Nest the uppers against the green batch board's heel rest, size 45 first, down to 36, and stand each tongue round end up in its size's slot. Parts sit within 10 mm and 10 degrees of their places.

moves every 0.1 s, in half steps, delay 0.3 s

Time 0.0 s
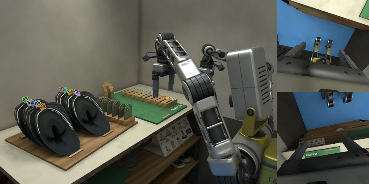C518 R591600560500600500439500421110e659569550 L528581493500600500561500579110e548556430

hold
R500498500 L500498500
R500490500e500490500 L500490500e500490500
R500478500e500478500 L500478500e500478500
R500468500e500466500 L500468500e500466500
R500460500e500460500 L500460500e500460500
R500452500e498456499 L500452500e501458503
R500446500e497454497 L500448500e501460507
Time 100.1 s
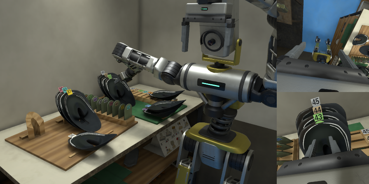C518 R467619657439561550563500578040e480550570 L547527418500600500423500563110e610502436

R497544503
R492526508
R490512509498500499500
R490504509
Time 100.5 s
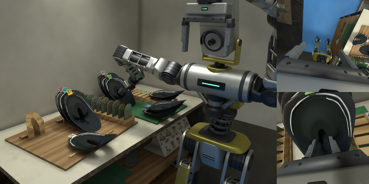C518 R473634652444570545563500578040e480554573 L547527418500600500423500563110e610502436

R490496509
R490492509
R487492510
R488492508
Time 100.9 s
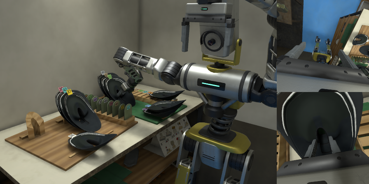C518 R471638654445571544563500578040e481557574 L547527418500600500423500563110e610502436

R485490509
R490494509
R487492510
R490494509
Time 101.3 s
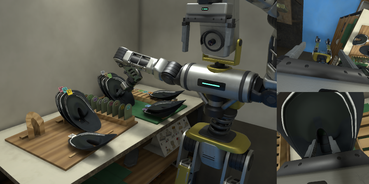C518 R470636655445571544563500578040e481556574 L547527418500600500423500563110e610502436

hold
R491496507
hold
hold
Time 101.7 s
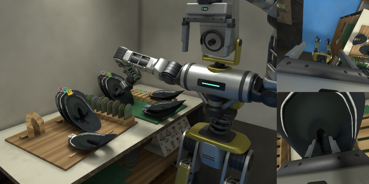C518 R469635656446571544563500578040e481556574 L547527418500600500423500563110e610502436

hold
hold
hold
R491500505
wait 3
R494500504
hold
R495500502
hold
R497500501500500500500
hold
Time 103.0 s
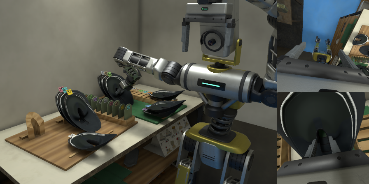C518 R468635656445571544563500578040e481556574 L547527418500600500423500563110e610502436

hold
R498500499
hold
R500500500
hold
hold
R500500500
hold
R501498498
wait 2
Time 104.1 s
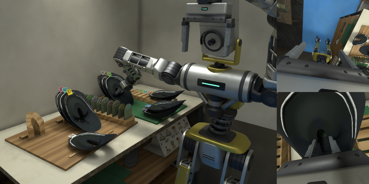C518 R468635656445571544563500578040e481556574 L547527418500600500423500563110e610502436

hold
hold
R502500501
R503500499
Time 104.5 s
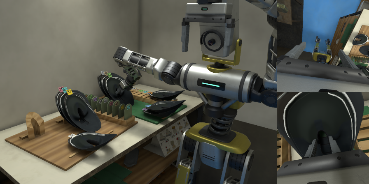C518 R468635656445571544563500578040e481556574 L547527418500600500423500563110e610502436

hold
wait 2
R501498498
hold
R503498499
